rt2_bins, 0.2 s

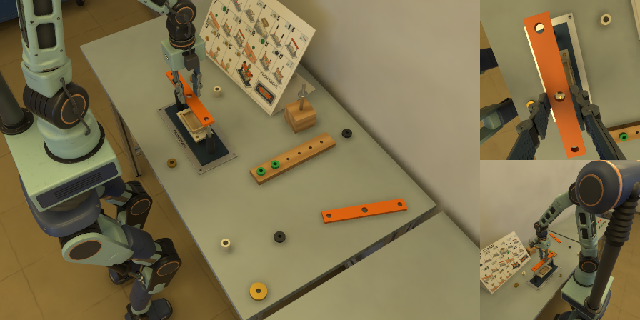R 358 15 183, -1 1 -100, 100 0 -1, 33. Base. Camera 3 -873 1168, 29 51 -81, 86 -51 -1

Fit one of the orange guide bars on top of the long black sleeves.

0 131 128 126 128 128 128 211 128 128 128
